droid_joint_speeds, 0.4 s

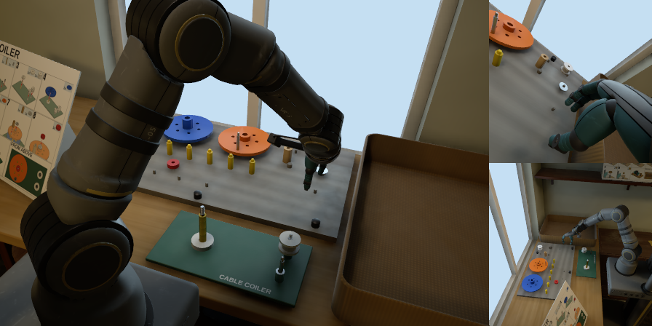R joints 34 26 1 108 62 23 -78, 503 -202 105, 6 9 -99, 99 -14 5, 48, tips 12 9 104, 20 70 105, 5 70 105. Torso joints 574. Base. Camera -213 -290 613, 78 26 -56, 34 -94 4

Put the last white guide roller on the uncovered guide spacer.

[-0.82, 0.60, -0.66, -0.84, -0.34, -0.11, 1.52, 0.40, 0.000, 0.000, 0.000, 0.000, 0.000, 0.000, 0.000, 0.000, 0.000, 0.000, 0.000, 0.000, 0.000]
